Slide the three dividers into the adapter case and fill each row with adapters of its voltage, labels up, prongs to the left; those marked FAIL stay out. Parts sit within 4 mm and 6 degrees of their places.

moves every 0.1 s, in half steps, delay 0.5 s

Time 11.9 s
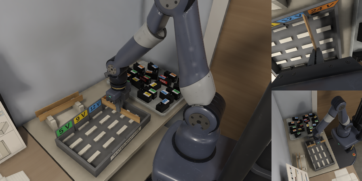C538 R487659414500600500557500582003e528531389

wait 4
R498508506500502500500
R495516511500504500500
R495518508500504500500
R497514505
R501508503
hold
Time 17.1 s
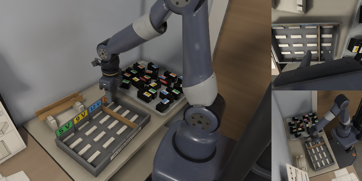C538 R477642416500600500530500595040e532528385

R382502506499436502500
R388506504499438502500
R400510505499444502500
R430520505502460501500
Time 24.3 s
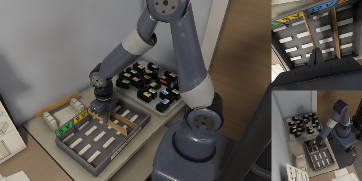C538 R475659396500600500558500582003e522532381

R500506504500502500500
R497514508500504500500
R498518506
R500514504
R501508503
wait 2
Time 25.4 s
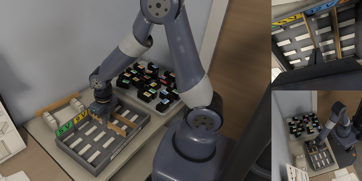C538 R474663398500600500559500581003e518534383

R502524501
R502528501
R502528501
R500524500
R502518501
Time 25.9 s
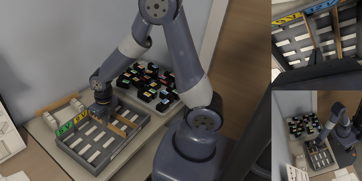C538 R474665398500600500559500581003e517534383

R502510501
hold
hold
R502500501
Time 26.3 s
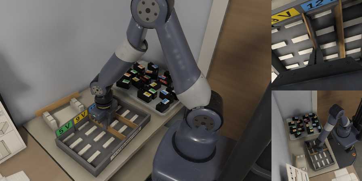C538 R474671398500600500559499581003e513537385

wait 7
R502500501500500500537
hold
hold
hold
hold
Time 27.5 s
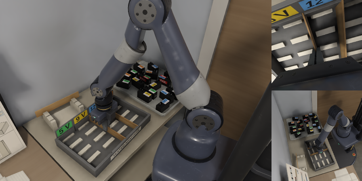C538 R474672398500600500559500581003e511538385

hold
R500494500
R501480498
R503460499
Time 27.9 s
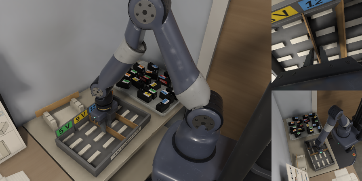C538 R474672398500600500559500581027e511538385

R500432500500496500500
R495410504500488500500
R482396510500470500500
R465394518498452499500
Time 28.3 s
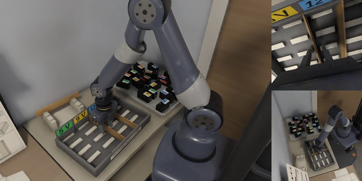C538 R474672398500600500559500581040e511538385

R440408531498440499500
R419430541500436500500
R403460547500436500500
R394484551500436500500
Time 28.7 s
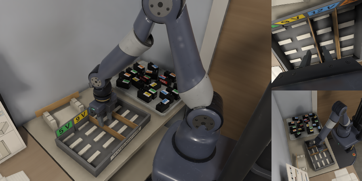C538 R473658398500600500556500583040e521532382

R390498553500436500500
R394500551500436500500
R393502553499434502500
R394504551499436502500
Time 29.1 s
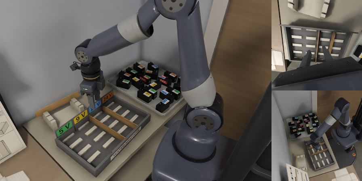C538 R461639404500600500518500598040e525530381

R403508547499442502500
R420514539502452501500
R454526523502470501500
R484532506501488503500
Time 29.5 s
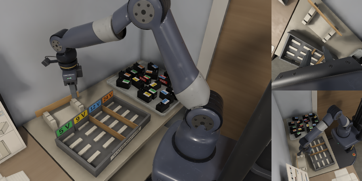C538 R438637415501600500471500596040e508541388

R499520502
hold
hold
R502498501500500500500
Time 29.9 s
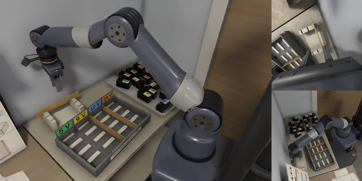C538 R417639425501600500433501575040e492558395

hold
R503498499
hold
hold
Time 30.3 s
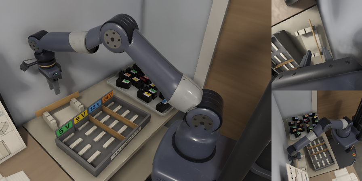C538 R415644426500600500429500571040e490561396

hold
R500512500500500500480
R502530501
R503550499
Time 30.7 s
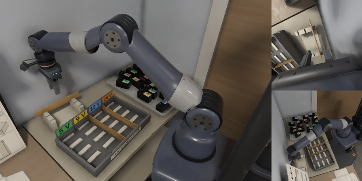C538 R415644426500600500429500571040e490561396

R504562498
R503564499
R502556501
R502538501
R503524499
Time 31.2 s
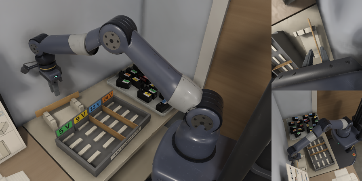C538 R415648426500600500429500571022e489563396

hold
hold
R502498501500500500480
hold
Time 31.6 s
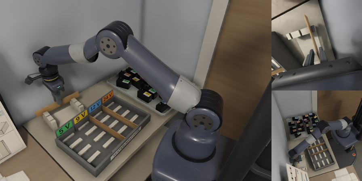C538 R415661426501600500429500571020e487567398

hold
hold
hold
hold
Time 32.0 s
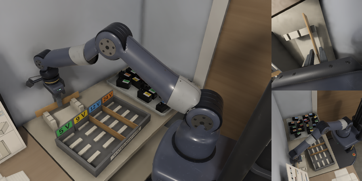C538 R415663426500600500429500571020e486568398

hold
hold
hold
hold
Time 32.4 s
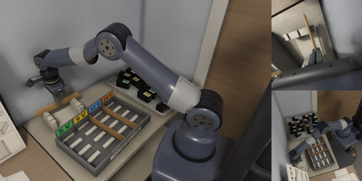C538 R415663426501600500429500571003e486569398

R503498499
hold
R503498499
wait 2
R503478499
R504456498500502500500
R514434490499510502500
R527428477500520500500
R546440458500534500500
R560464443500548500500
R566482438500556500500
R569492437500556500500
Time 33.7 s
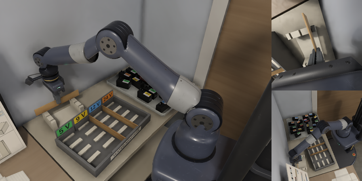C538 R415659426500600500430500571003e487566397

R569498437500554500500
R567500436500556500500
R566498438498556499500
R568498439498554499500
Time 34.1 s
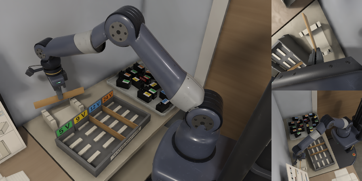C538 R424647418500600500449500586003e496552392

R569500437500554500500
R569502437500556500500
R566506438500556500500
R562518440500554500500
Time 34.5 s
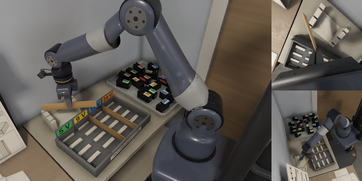C538 R438647404499600500489500599003e506541384

R547538456498540499500
R528556475498522499500
R511550490500510500500
R504534498
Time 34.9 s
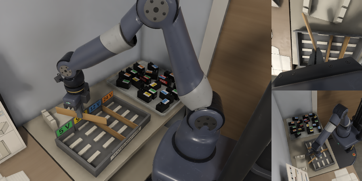C538 R452647390500600500530500595003e516534377

R502514501
hold
R502498501
hold
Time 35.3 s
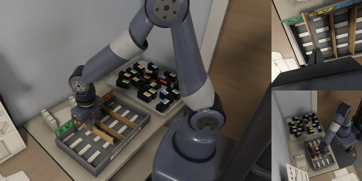C538 R462654380500600500557500582003e518533374

hold
hold
hold
hold
hold
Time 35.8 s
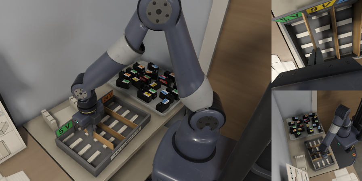C538 R462659380500600500558500582003e515534374

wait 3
R497508505500502500500
R493516507
R492518505500502500500
R496514502500502500500
R499506502
hold
R502500501
hold
hold
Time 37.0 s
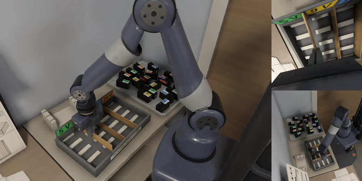C538 R461662381500600500559500581003e512536374

hold
R502504501
R502512501
R502520501
R502524501
R502526501
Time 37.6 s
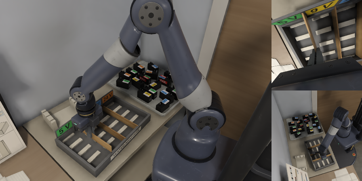C538 R461663381500600500559500581003e511537374

R502528501
R500524500
R503518499
R502508501
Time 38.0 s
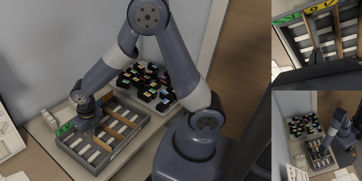C538 R461666381500600500559500581003e509538375

R502502501
hold
hold
R502502501500500500537
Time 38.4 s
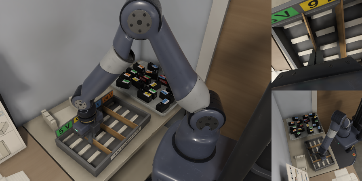C538 R461672381500600500559500581003e505541375

hold
hold
hold
hold
hold
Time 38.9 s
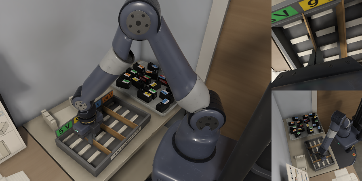C538 R461672381500600500559500581003e504541375

hold
hold
R503488499
R503468499
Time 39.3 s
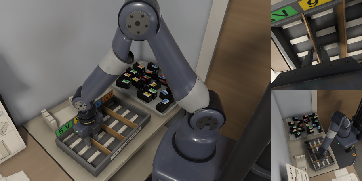C538 R461673381500600500559500580034e504542375

R503442502
R503414507
R508410531499498502500
R519428571500494500500
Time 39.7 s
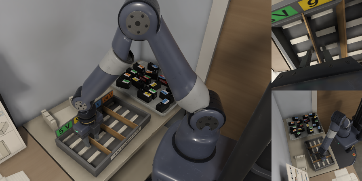C538 R461673381500600500559500580040e504542375

R527452603500492500503
R531478615500492500500
R535492624500492500500
R535498624501494498500
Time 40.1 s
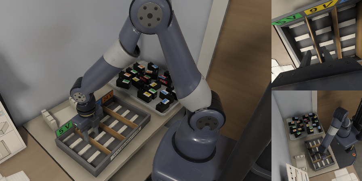C538 R461661381500600500559500581040e513536375

R533500623501494498500
R532500625500492500500
R533502623500492500500
R532502625501492498500
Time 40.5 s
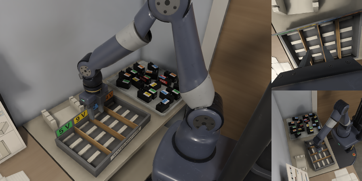C538 R466650400499600500555500583043e523531381

R531502622501492498500
R531500622502492501500
R534502621502492501500
R534506621502492501500
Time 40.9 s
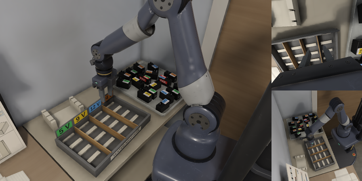C538 R473649427500600499551501586043e524533393

R529516611501492498500
R524532596501494498500
R518544568502496501500
R511548535502498501500
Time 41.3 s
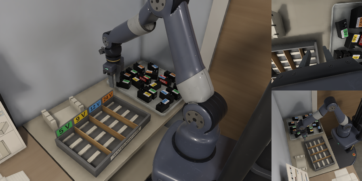C538 R480650453500600499545501589043e525538406

R504534509
R500516500
hold
hold
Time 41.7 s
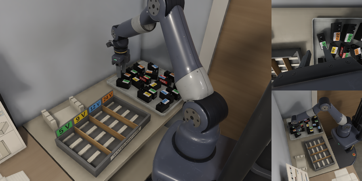C538 R486654477500600499540501592043e525547420

hold
hold
hold
hold
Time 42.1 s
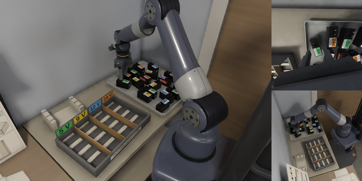C538 R488661482500600500539500592043e524551425

R502500497
hold
R501498498
hold
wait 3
